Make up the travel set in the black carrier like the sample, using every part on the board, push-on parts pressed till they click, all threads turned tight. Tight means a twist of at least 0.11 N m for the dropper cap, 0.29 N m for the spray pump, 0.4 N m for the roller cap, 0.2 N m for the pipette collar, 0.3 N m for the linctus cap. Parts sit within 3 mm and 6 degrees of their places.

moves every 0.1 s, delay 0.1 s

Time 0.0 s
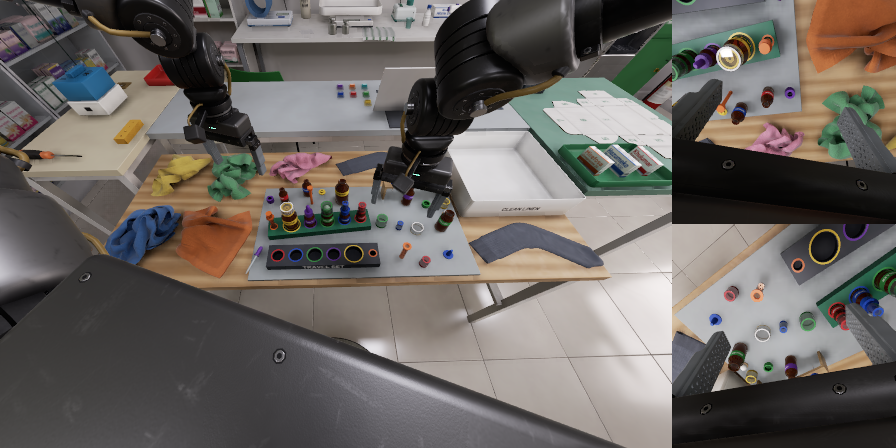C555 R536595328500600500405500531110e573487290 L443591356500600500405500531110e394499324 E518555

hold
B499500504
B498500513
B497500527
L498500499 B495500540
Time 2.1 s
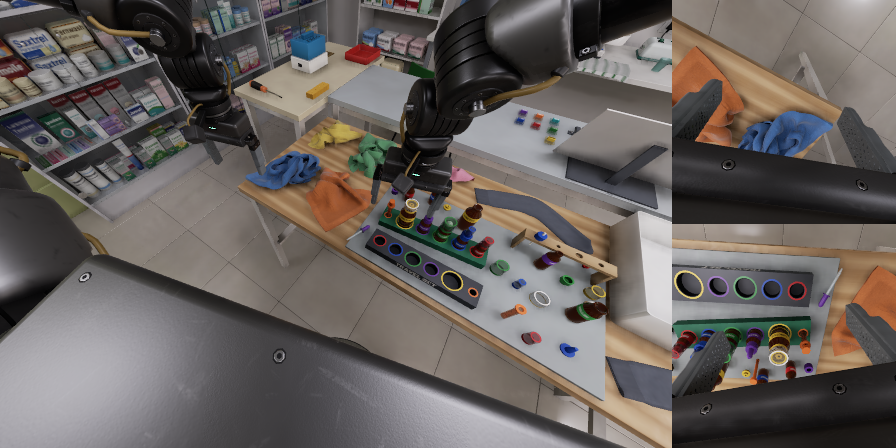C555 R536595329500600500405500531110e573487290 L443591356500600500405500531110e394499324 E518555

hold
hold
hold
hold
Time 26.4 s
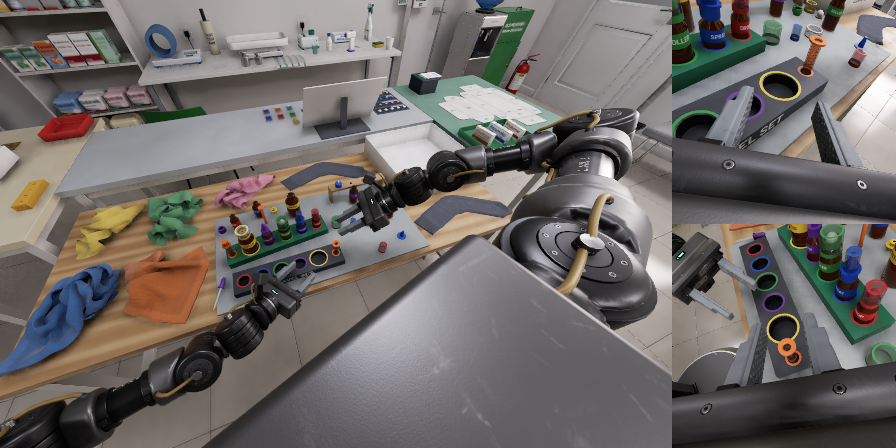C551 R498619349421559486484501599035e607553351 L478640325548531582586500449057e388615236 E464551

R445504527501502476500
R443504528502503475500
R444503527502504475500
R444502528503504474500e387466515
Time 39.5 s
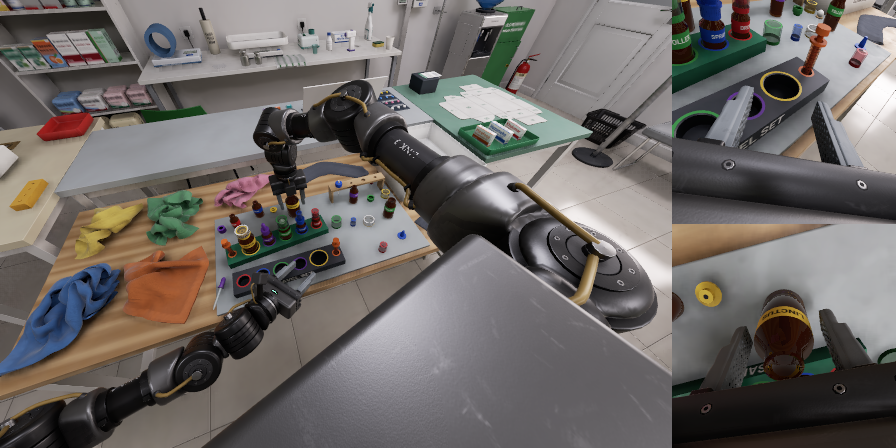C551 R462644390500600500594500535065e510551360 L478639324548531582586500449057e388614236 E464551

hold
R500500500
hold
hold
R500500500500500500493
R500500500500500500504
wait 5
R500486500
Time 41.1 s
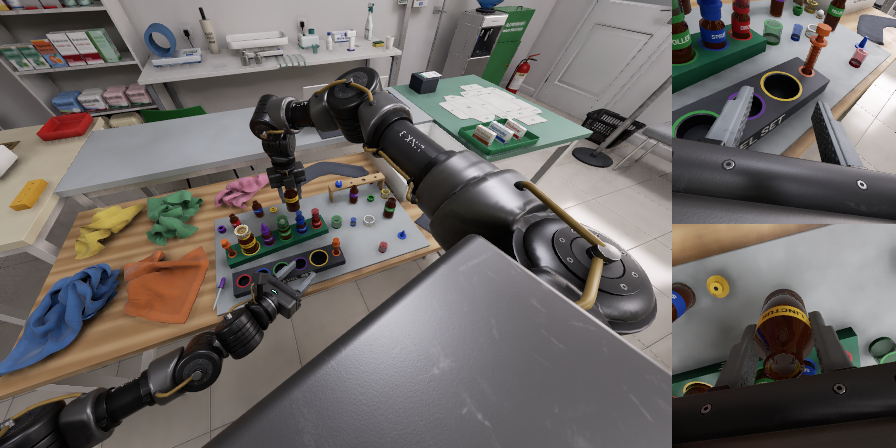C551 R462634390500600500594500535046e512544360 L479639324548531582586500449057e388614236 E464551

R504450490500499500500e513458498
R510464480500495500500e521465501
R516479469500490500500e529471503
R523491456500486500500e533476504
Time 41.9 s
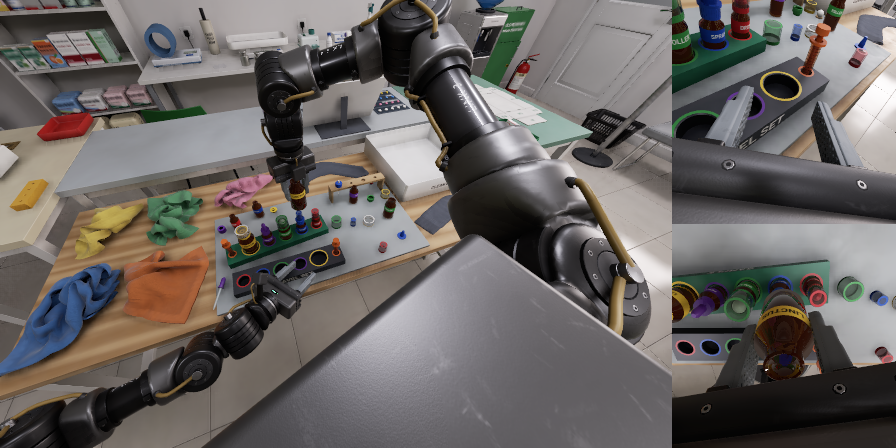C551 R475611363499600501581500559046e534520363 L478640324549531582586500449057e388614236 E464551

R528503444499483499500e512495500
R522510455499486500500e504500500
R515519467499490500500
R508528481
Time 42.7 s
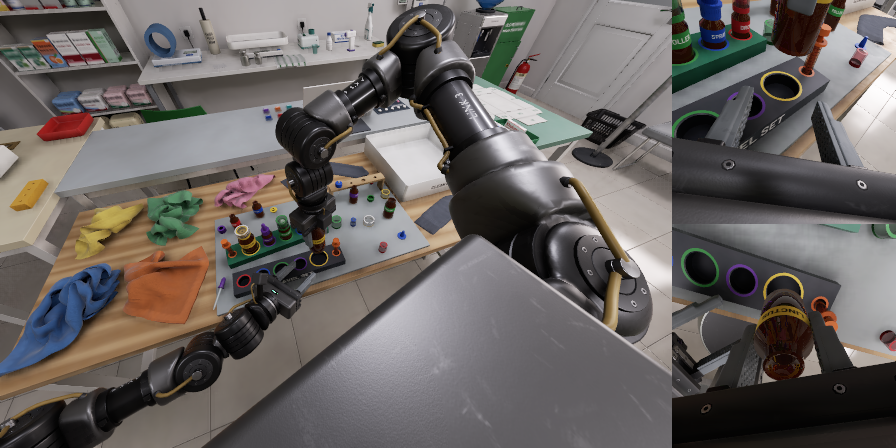C551 R487628339500600500564500577046e534532366 L479640324548531582586500449057e388615236 E464551

R500526500
R500516500
hold
hold
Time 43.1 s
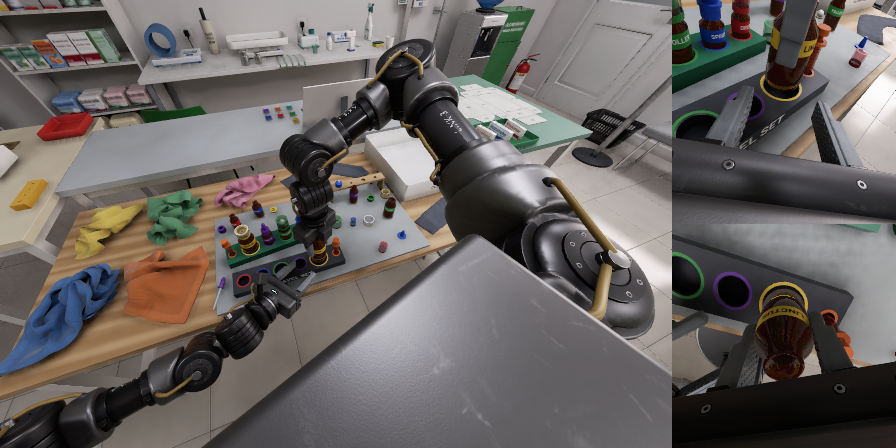C551 R487637339500600500564500577046e533538367 L479639324548531582586500449057e388614236 E464551

hold
hold
hold
R500502500
R500504500
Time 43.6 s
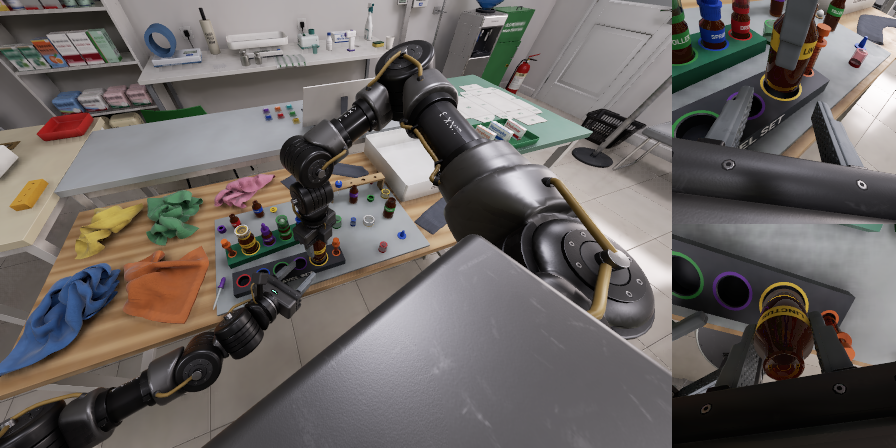C551 R487637339500600500564500577046e533538367 L478639324548531582586500449057e388614236 E464551

R500506500
R500506500
R500506499
R500505499
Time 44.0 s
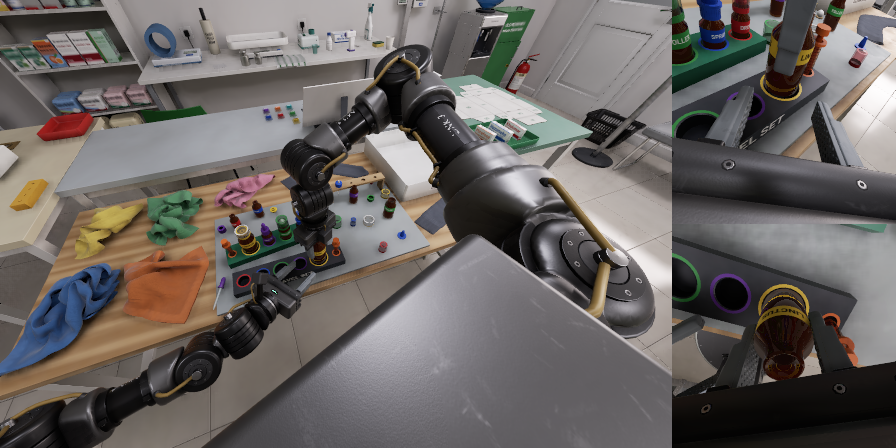C551 R487639339500600500564500577046e532540367 L478639324548531582586500449057e388614236 E464551

R500505500
R500505500
R500506500
R500506499
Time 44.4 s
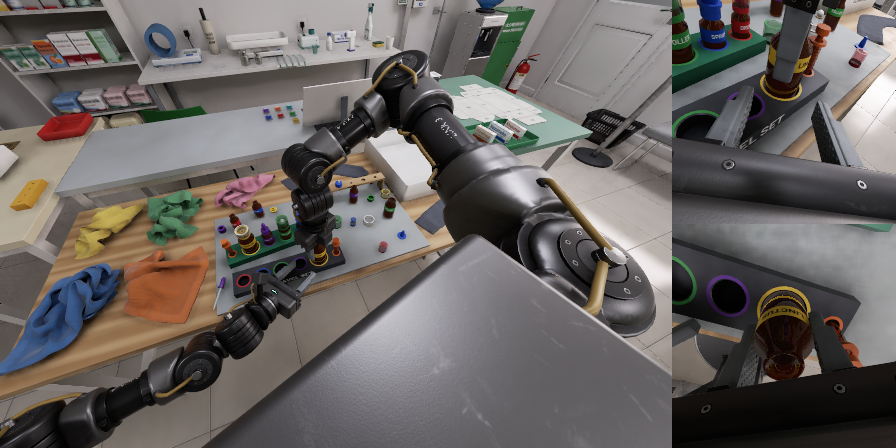C551 R487641339500600500564500577046e532542367 L478639324548531582586500449057e388614236 E464551

R500505499
R500503500
R500501500
R500499500
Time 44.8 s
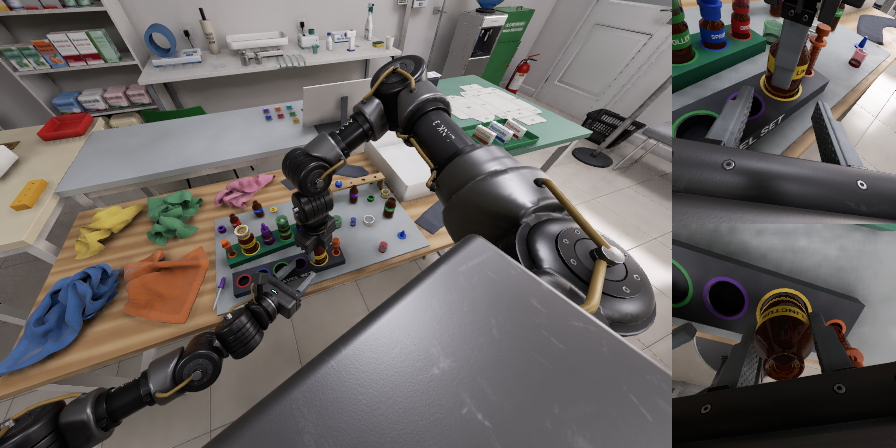C551 R487643339500600500564500577046e532544367 L478639324548531582586500449057e388614236 E464551

hold
hold
hold
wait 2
R500500500500500500512
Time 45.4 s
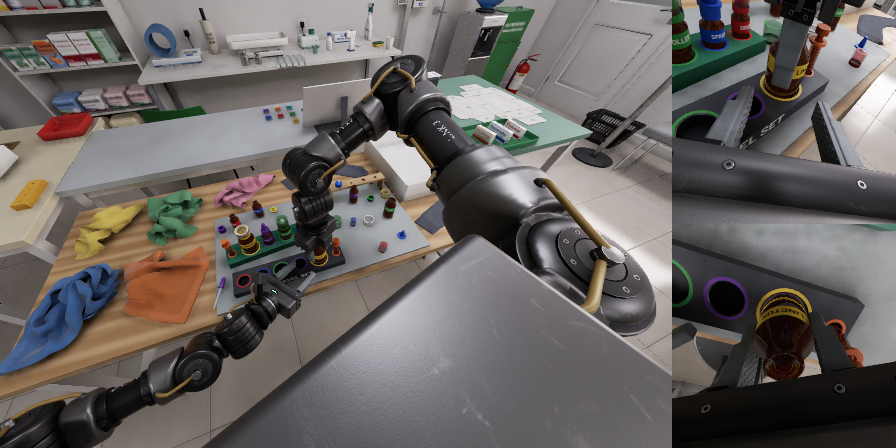C551 R487643339500600500564500577046e532543367 L478639324548531582586500449057e388614236 E464551

hold
hold
hold
R500492500
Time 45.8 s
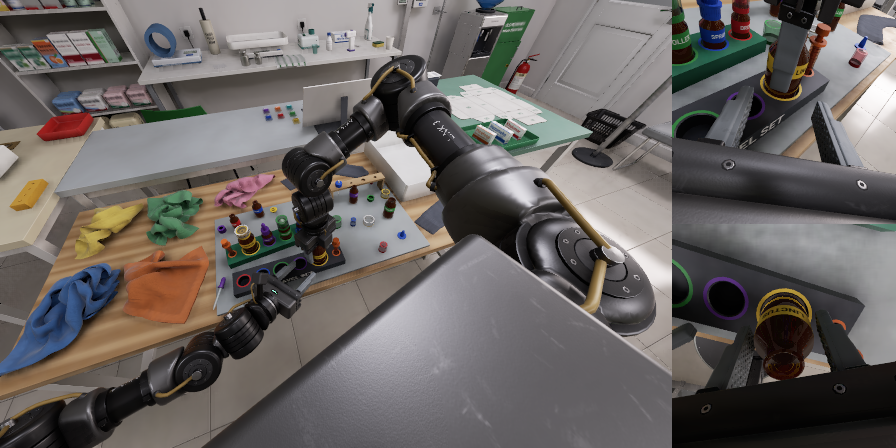C551 R487643339500600500564500577058e532543367 L478639324548531582586500449057e388614236 E464551

R500479500
R498466502
R496457505
R489461513500502500463
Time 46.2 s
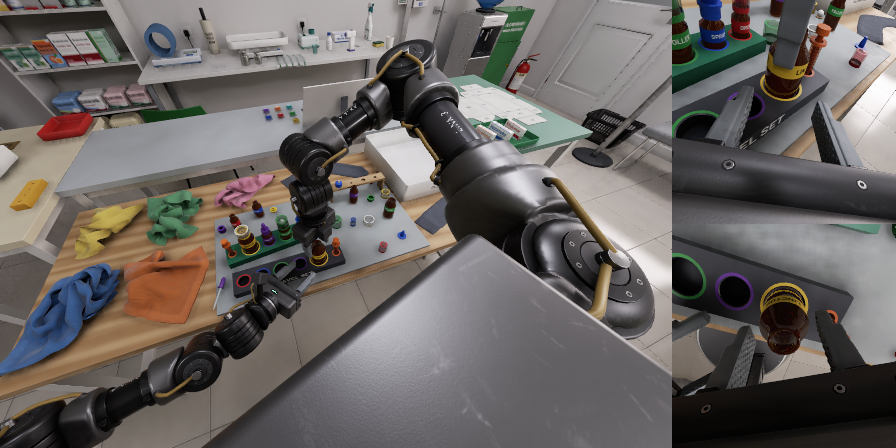C551 R486631340499600501564500577058e534534367 L478639324548531582586500449057e388614236 E464551

R480474524501505501500
R470487535503507501500e488490496
R462496545504509502500e480496495
R456499551504510503500
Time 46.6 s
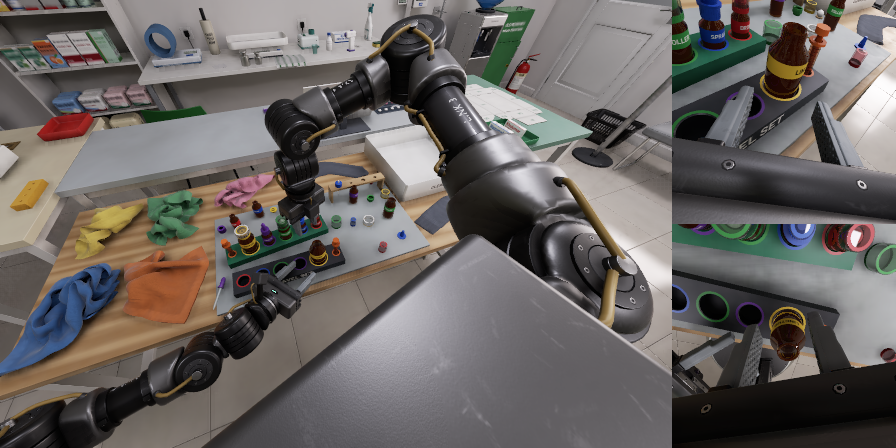C551 R475623353498600503571499571030e530529365 L478640324548531582586500449057e388614236 E464551

R455501552504510503500
R455500552505510504500
R456501552505510504500
R457502551505510504500
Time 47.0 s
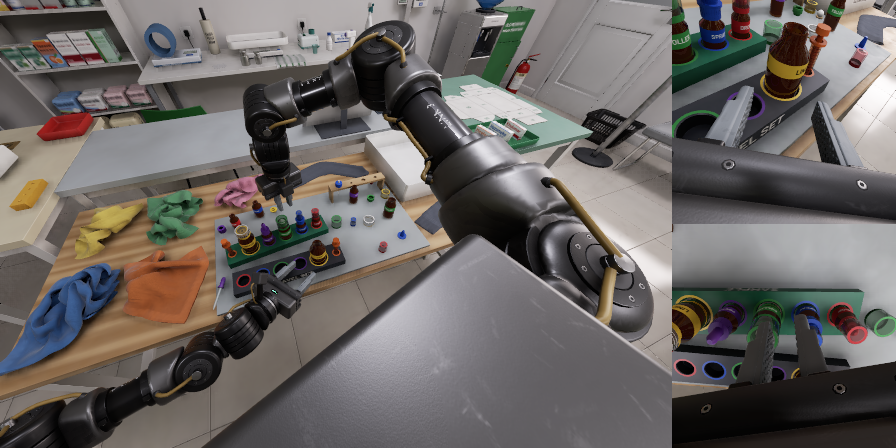C551 R457623374494599509580499560021e517532361 L478639324548531582586500449057e388614236 E464551

R460506546504510504500
R468513537504508503500
R478523526
R488530515502502501500
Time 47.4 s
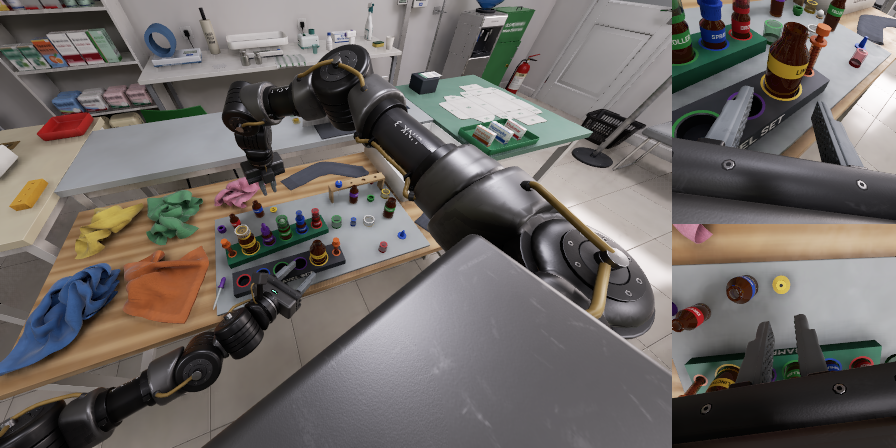C551 R444628390492599514586500551021e502540355 L479639324548531582586500449057e388614236 E464551

R495535507
R499535503
R500532501
R499522500
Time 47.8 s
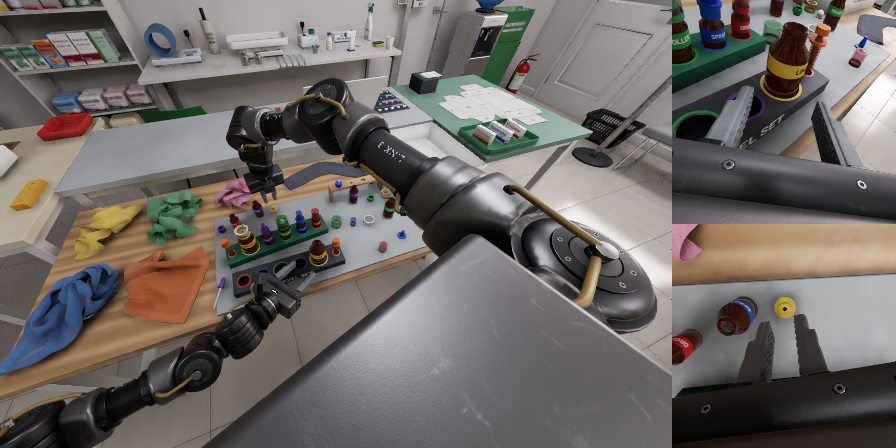C551 R442642392492599514587500550021e498551353 L478639324548531582586500449057e388614236 E464551

R499511500
hold
hold
hold
R500507501
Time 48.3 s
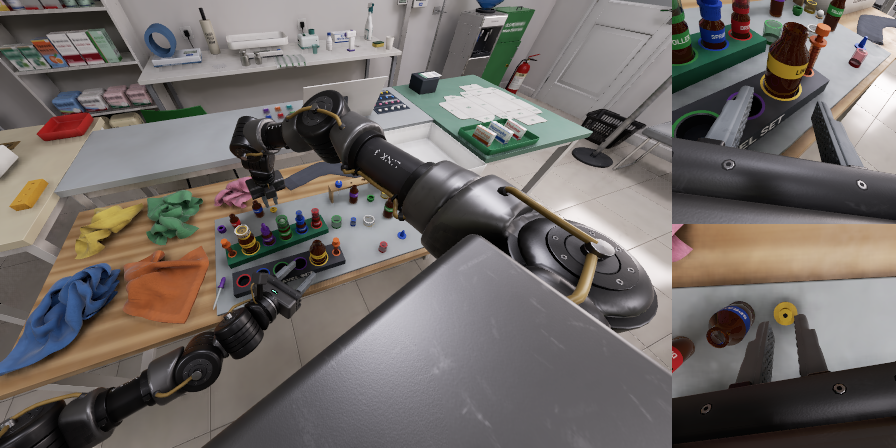C551 R442645392492599515587500550021e498553353 L478639324548531582586500449057e388614236 E464551

R499514502
R499518502
R499515503
R500509501
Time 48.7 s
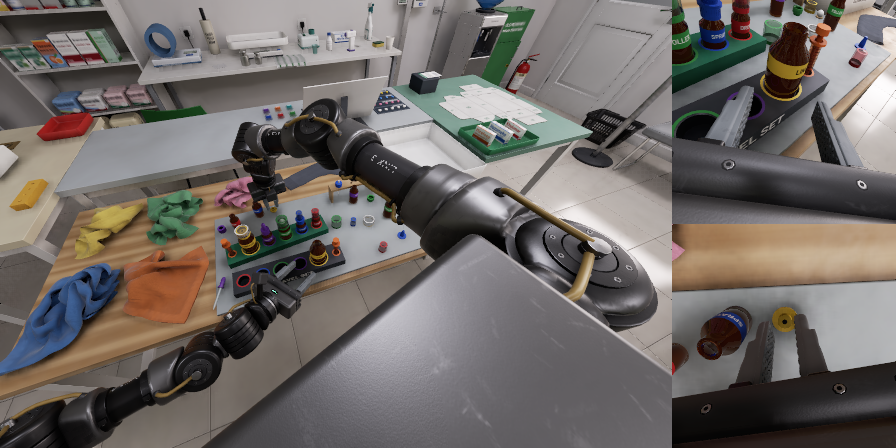C551 R442650392492599514587500550021e495558351 L479639324548531582586500449057e388614236 E464551

R500503501
R500500500
hold
R500500500500500501479
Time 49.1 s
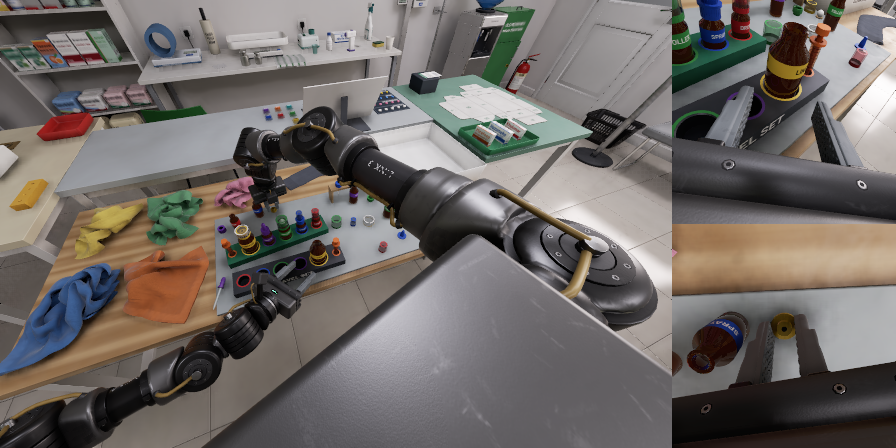C551 R442652393492599515586500550021e495559351 L478639324548531582586500449057e388614236 E464551

hold
hold
hold
hold
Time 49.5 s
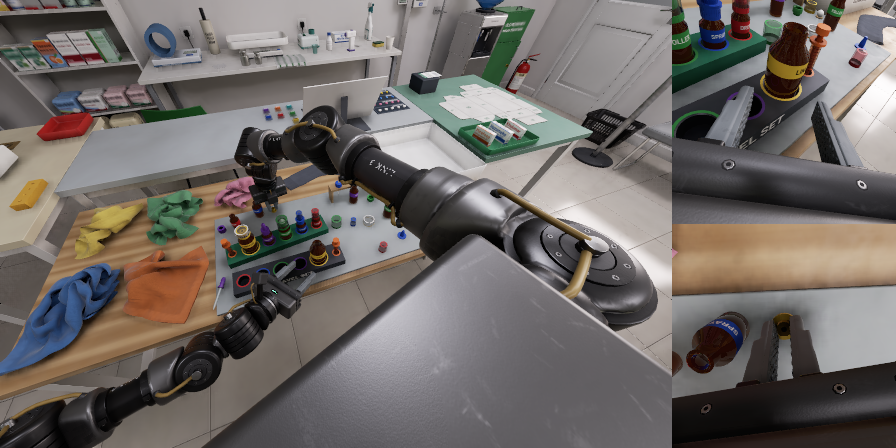C551 R442652393491598515586501550013e496559351 L478639324548531582586500449057e388614236 E464551

hold
R500485500
R500469500
R500451500e508461507
R502443498500499499500
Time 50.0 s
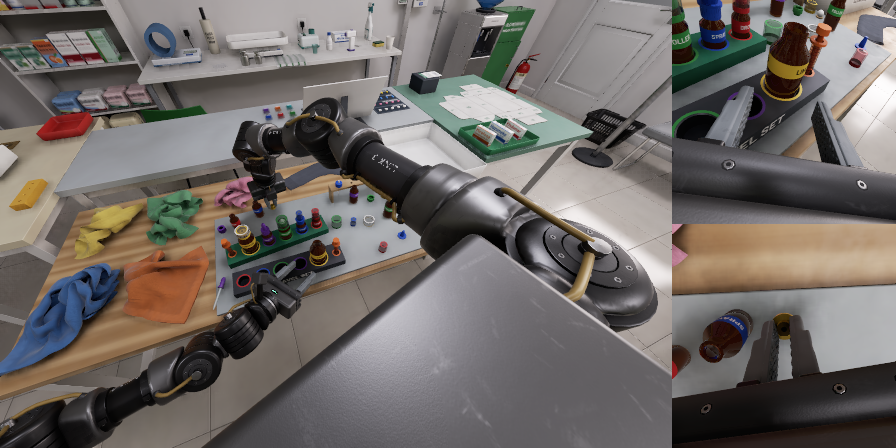C551 R441644393491598515586501550013e498550353 L479639324548531582586500449057e388614236 E464551

R505445494500497499500
R511457486499493499500
R521474476498483498500
R530487465498472498500
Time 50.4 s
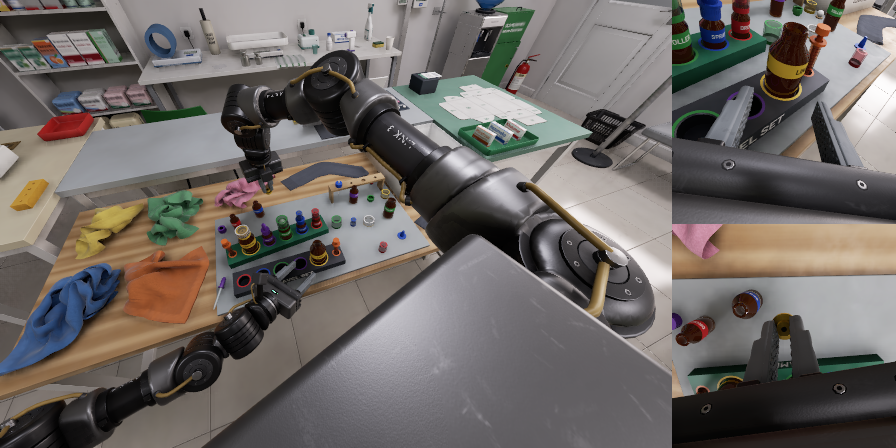C551 R445624389490599514583500556013e507535357 L479640325549531582586500449057e388615236 E464551

R538496455498465498500
R543499449498462499500
R544500447498461499500e548485511
R544501447498461499500e542487507
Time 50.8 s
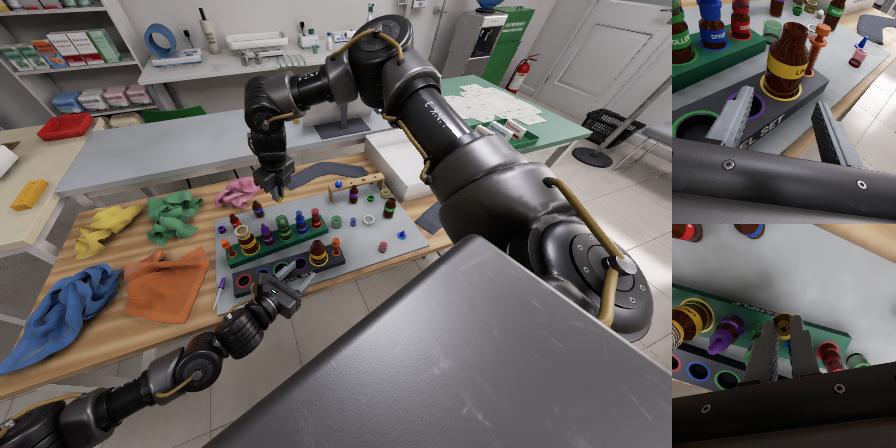C551 R460621371487599507546499589013e527528364 L478640324549531582586500449057e388615236 E464551

R544501446498460500500e540490505
R543501447499461501500
R541500451499464502500
R536502457499468502500
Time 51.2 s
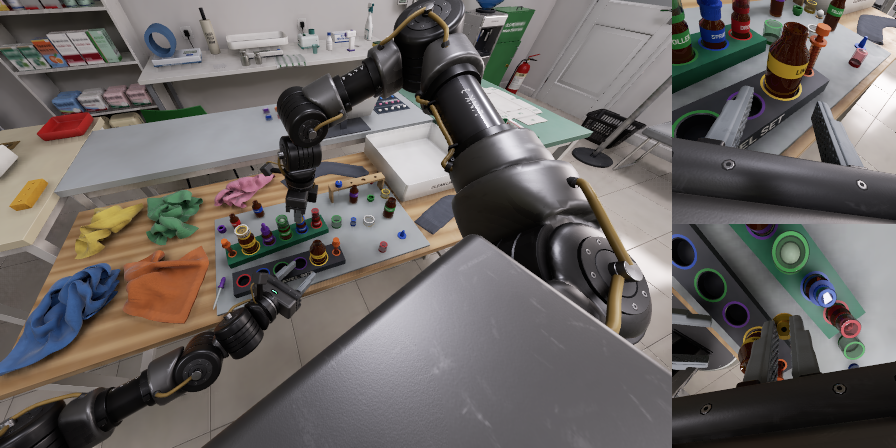C551 R476621352485599500500500600013e539524365 L479639324549531582586500449057e388614236 E464551

R525507470499477501500
R514511483499487500500
R505509493499495500500
hold
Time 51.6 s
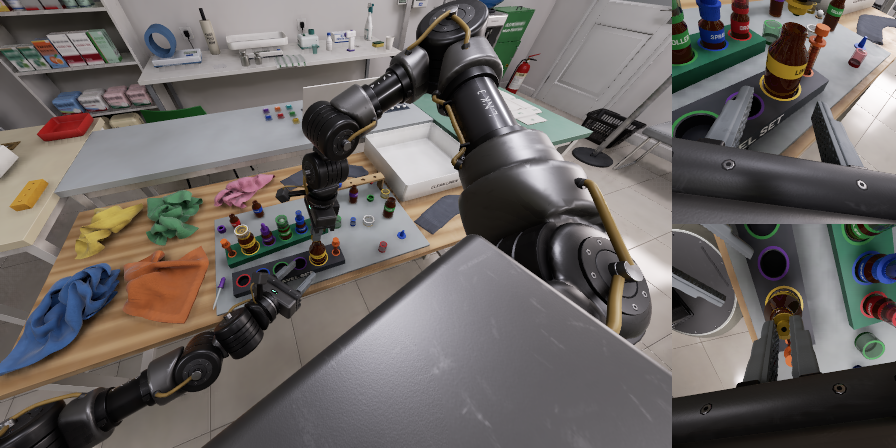C551 R487624339484599494466500594013e547527366 L478639324548531582586500449057e388614236 E464551

R500501500
hold
hold
R499501500
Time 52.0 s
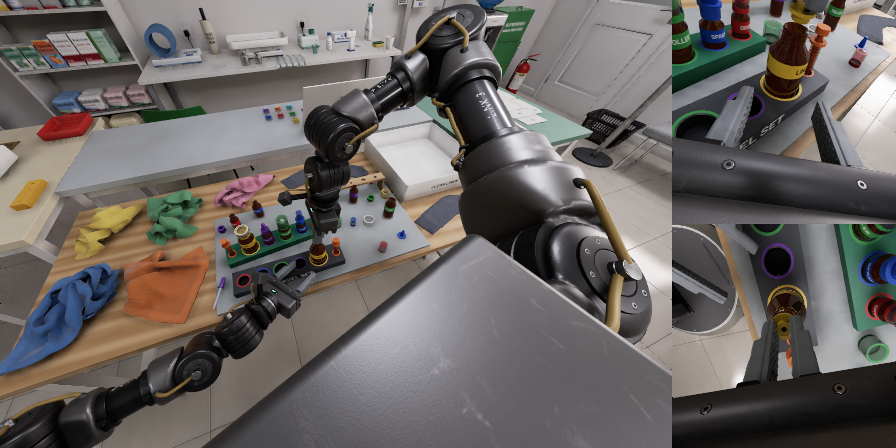C551 R487624339484599494466500594013e547527366 L478639324548531582586500449057e388614236 E464551

R500504500
R500505500
R500506500
R500506500
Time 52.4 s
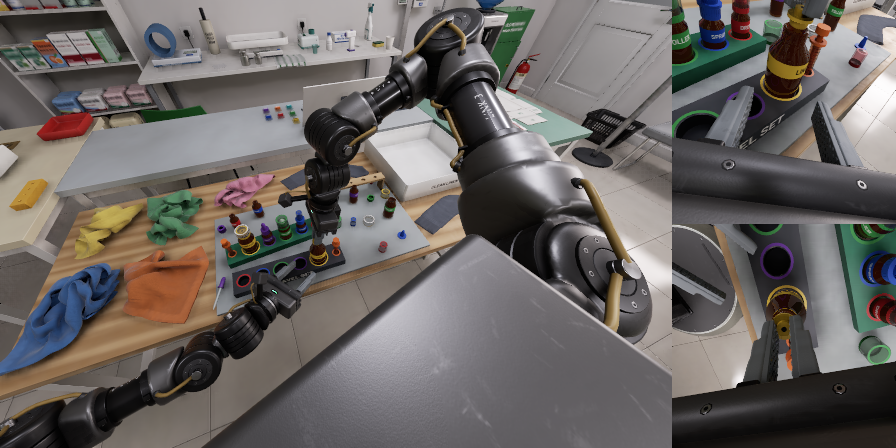C551 R487626339484599494466500594013e547529367 L478639324548531582586500449057e388614236 E464551

R500506499
R500506500
R500506500e497501500
R500507500
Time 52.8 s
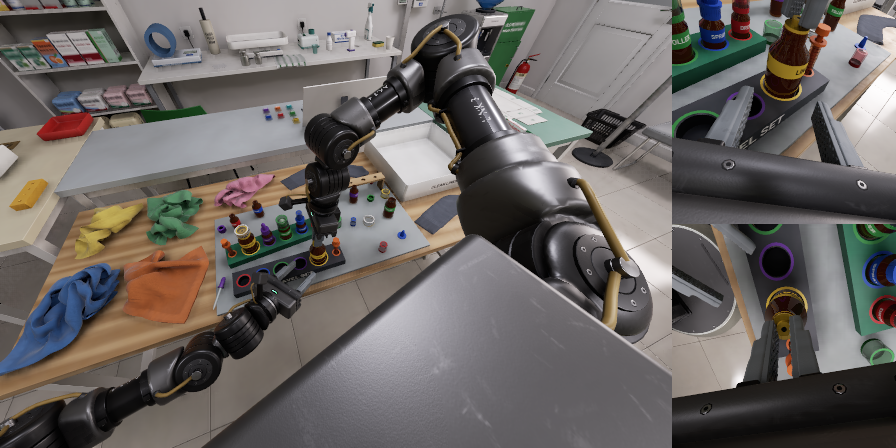C551 R487628339484598494466500594013e547530367 L478639324548531582586500449057e388614236 E464551

R500509500
R500511500
R501514501
R501516500
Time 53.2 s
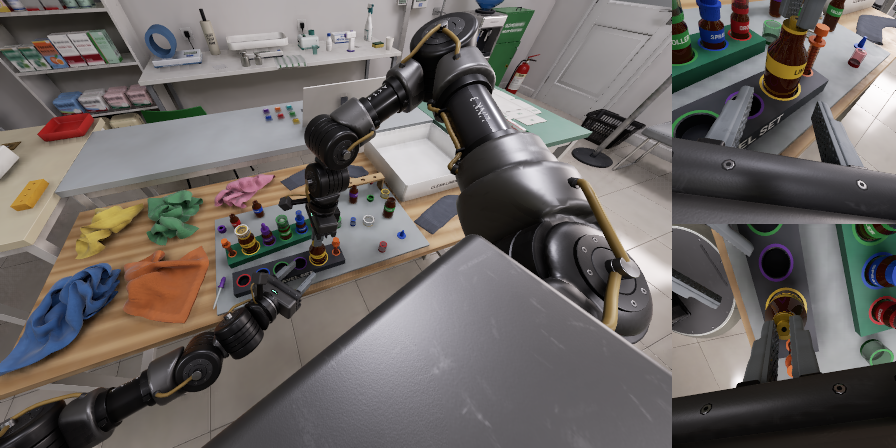C551 R486628340483598494466499594013e546530368 L478639325548531582586500449057e388614237 E464551

R501515500
R500501502500500500500
R500501501
hold
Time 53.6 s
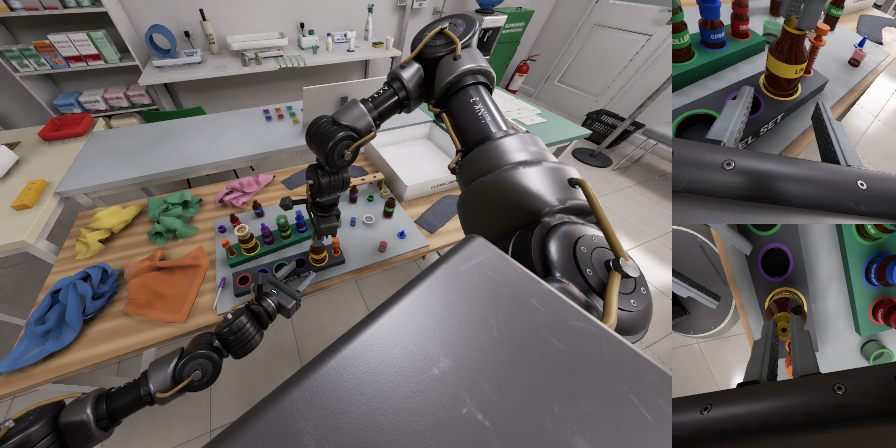C551 R487628339483598494466500594013e547530367 L479639324548531582586500449057e388614236 E464551

hold
hold
hold
hold
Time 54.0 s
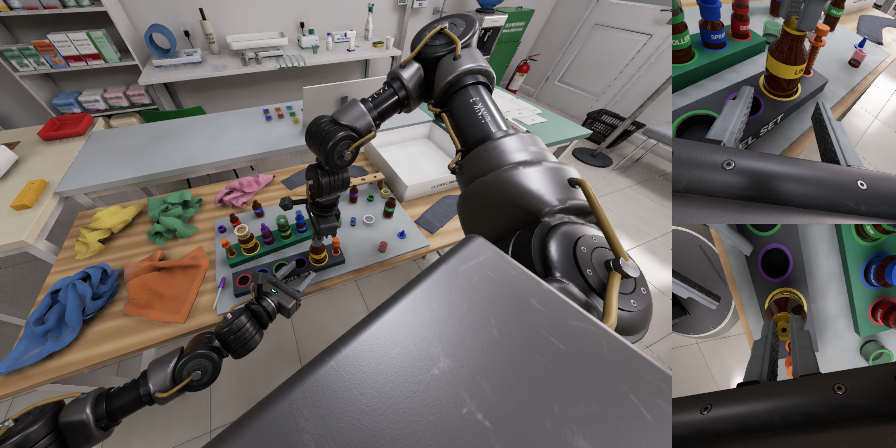C551 R487628340483598494466499594013e546530367 L478639325548531582586500449057e388614236 E464551

R500500500
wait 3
R500500500500500500512
hold
hold
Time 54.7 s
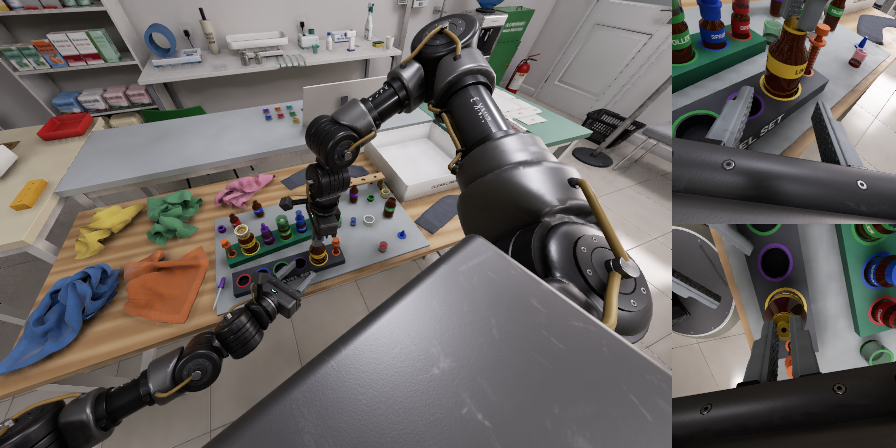C551 R487628340483598494466499594020e547530367 L478639324548531582586500449057e388614236 E464551

hold
R500500500500500500528
R502495501500500499500
R504487503500501499500
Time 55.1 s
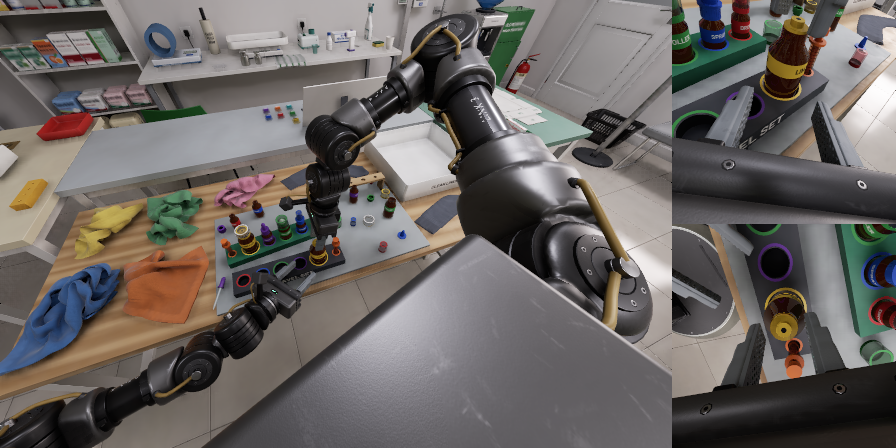C551 R487628340483598494466500594053e547529367 L478639324548531582586500449057e388614236 E464551

R510486511500504499500
R519493520499507498500
R528502532499511497500
R536507542499514496500
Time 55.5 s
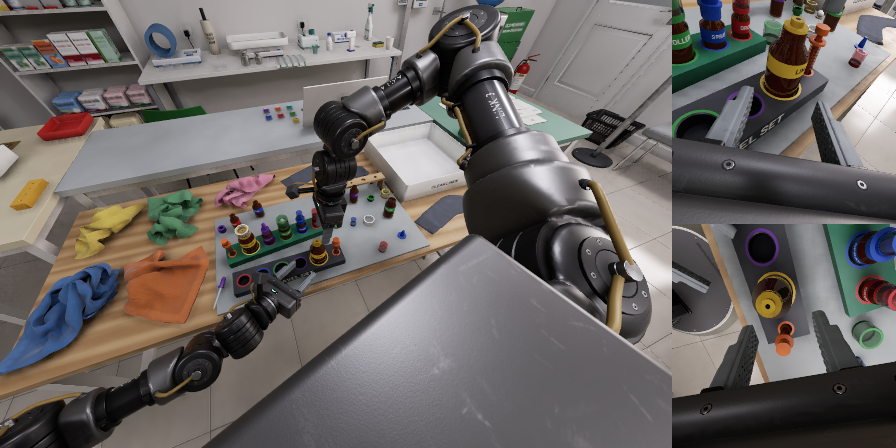C551 R494625348485599495475501597053e556528367 L479639325548531582586500449057e388614236 E464551

R540509548499516496500e543515498
R542509550499517496500
R542509549499517496500
R542509549500517496500
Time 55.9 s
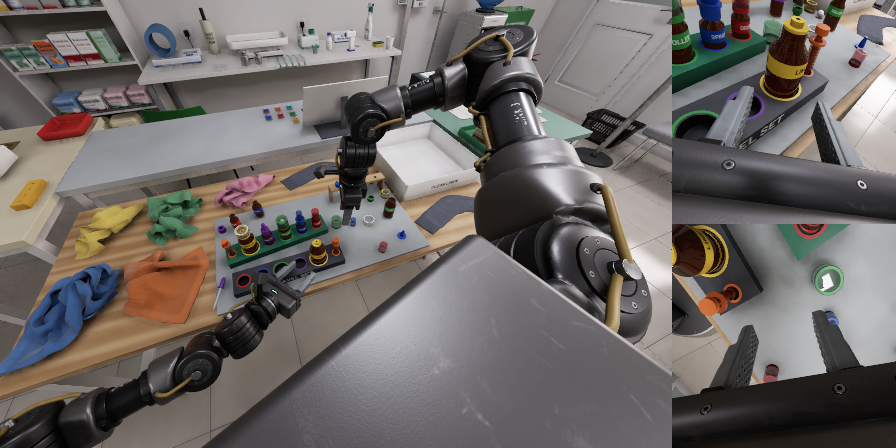C551 R511629368490599496498504600053e573534365 L478639324548531582586500449057e388614236 E464551

R542509550500516496500e524514495
R542509550500517495500e517514497
R542509550501517495500e511510498 L500500500
R542509550501517496500e505506499
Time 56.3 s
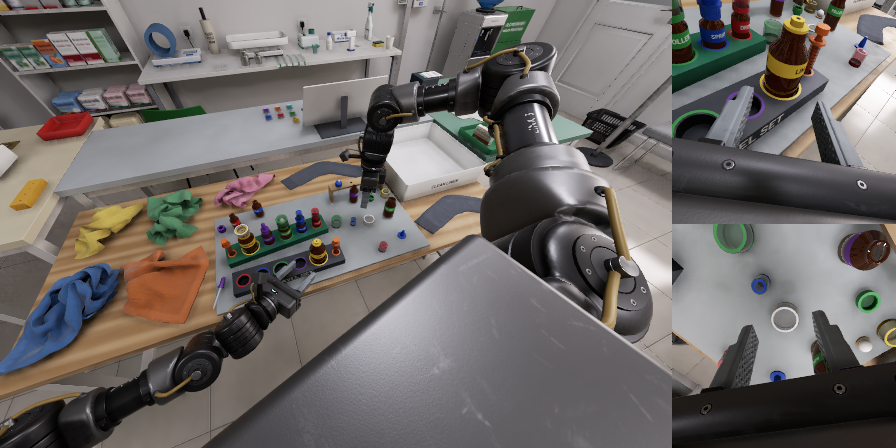C551 R526632386494600497519504598053e580538364 L478639324548531582586500449057e388615236 E464551

R542509549501516496500
R541508550501516496500
R535511543502514496500
R528518534502512497500e488517505
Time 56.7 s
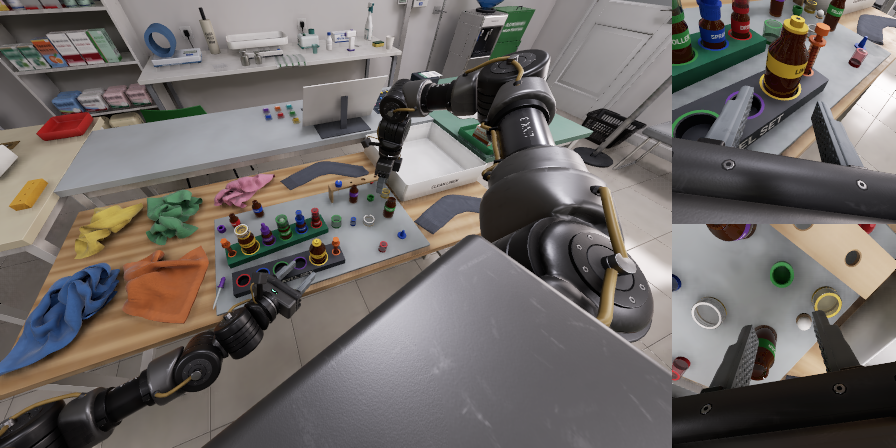C551 R545636408499600498544502590053e579541364 L478639324548531582586500449057e388614236 E464551

R517522522502508498500e490520504
R508525511
R502520504
hold
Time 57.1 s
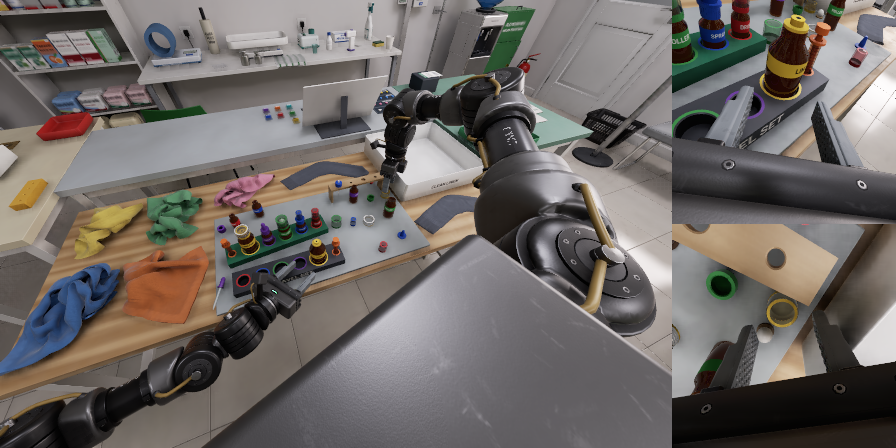C551 R550644414501600499550500587053e576547366 L478639324548531582586500449057e388614236 E464551

hold
hold
hold
hold
R499502500
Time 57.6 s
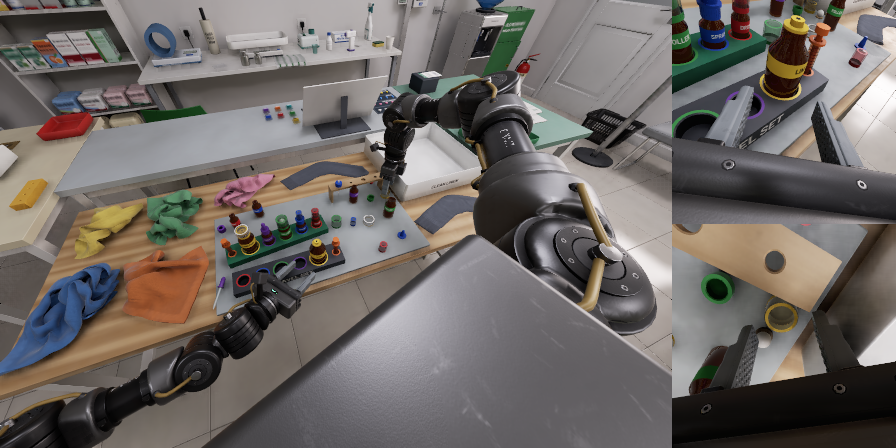C551 R550645414501600500550500587053e576549366 L478639324548531582586500449057e388614236 E464551

R499508499
R498516499
R498519500500500501500
R497518500
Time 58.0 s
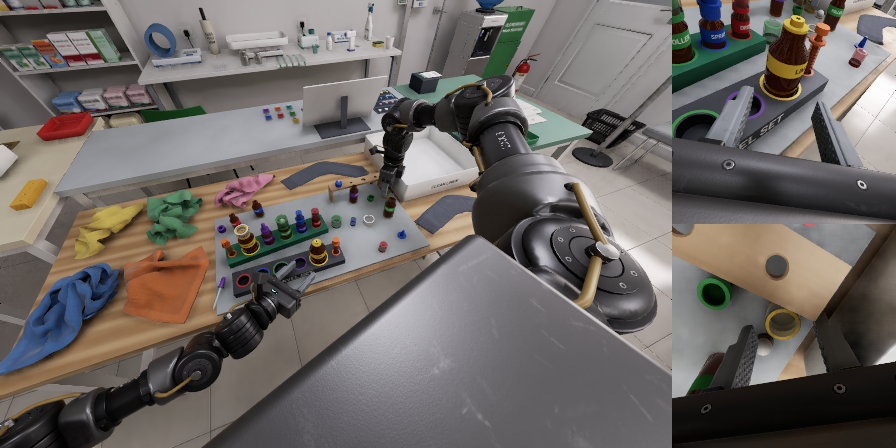C551 R549650414501600500550500587053e575551366 L478639324548531582586500449057e388614236 E464551

R499511500
hold
hold
R500500499500500500470
hold
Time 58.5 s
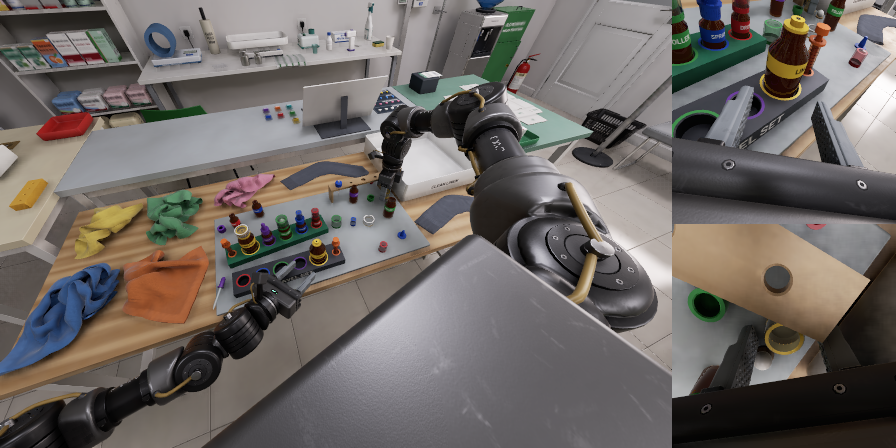C551 R549654414500600500550500587053e574554366 L478639324548531582586500449057e388614236 E464551

hold
R500500500
hold
hold
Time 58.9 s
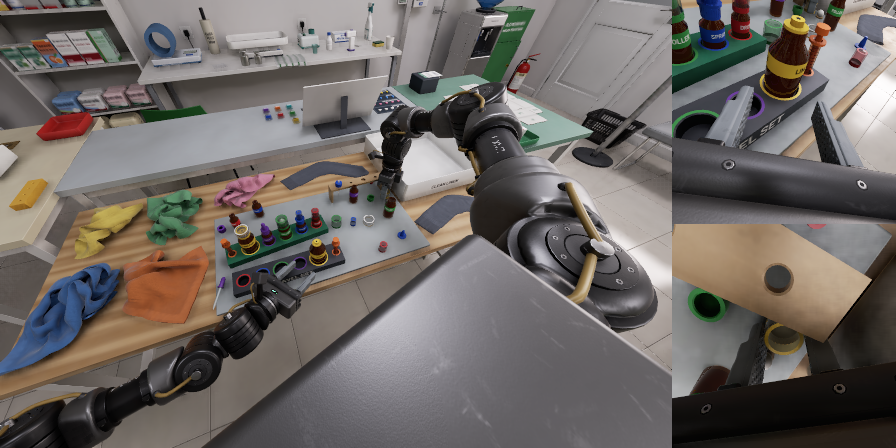C551 R549654414500600500550500587033e574554366 L478639324548531582586500449057e388614236 E464551

hold
hold
R500487500 L505503509
R500473500 L510506518
R500455500 L514508523
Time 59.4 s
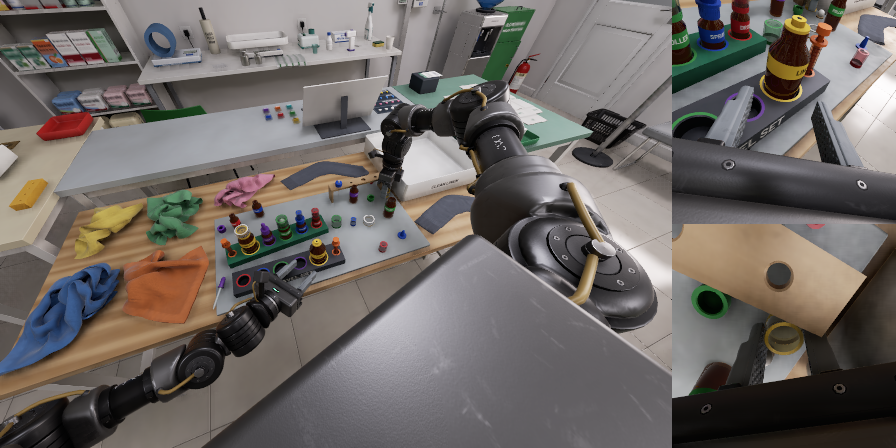C551 R549649414500600500550500587033e575551366 L480640328549531582586500449057e391615239 E464551

R500446499 L514508523
R498444498 L513507521
R495448494499499500500 L511507519
R489462487499490500500 L510506516
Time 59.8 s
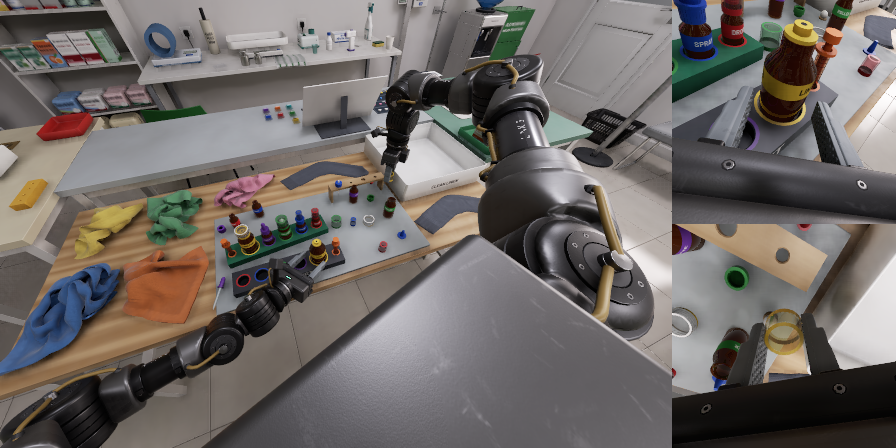C551 R548627413500600500549500587033e579540364 L486644337549531582586500449057e398616246 E464551

R482476479500479500500 L509506515
R472489467500469499500e503487497 L505504509
R465495458500462500500e501489498 L502501503500500500478
R460498452499458500500e496491500
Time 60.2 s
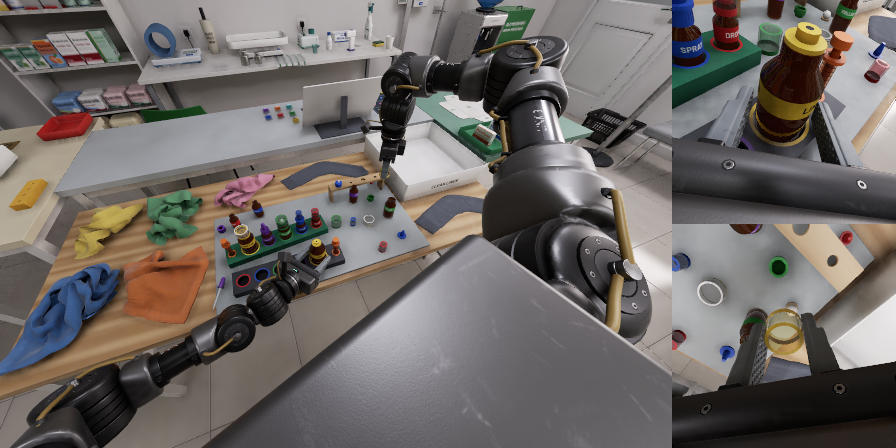C551 R537621401500600500512500599033e581534363 L488645341548531582586500449054e401616248 E464551

R459500451499458500500e491494502
R459500452499458500500e484494504
R458500452499457501500e479493505
R458500451499457501500e473493506
